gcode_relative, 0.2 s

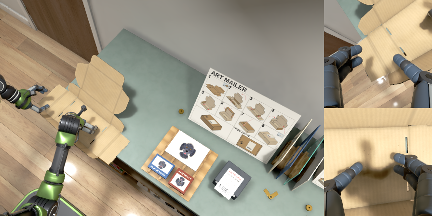R 584 -31 825, 38 -16 -91, -6 -99 15, 55, tips 0 -37 145, 12 35 146, -12 35 146. L 549 188 911, 64 -16 -76, -59 -73 -35, 55, tips 0 36 146, 12 -36 147, -12 -36 147. Base. Camera 306 -663 2207, 36 26 -90, 58 -82 0

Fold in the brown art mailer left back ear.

T1 G91 G1 X0.0 Y0.0 Z0.0 A0.0 B0.0 C0.0 S64.5
T1 M100 (thumb) 0.0 -0.2 0.9
T2 G91 G1 X14.5 Y12.1 Z-1.7 A-3.4 B4.1 C5.7 S55.3
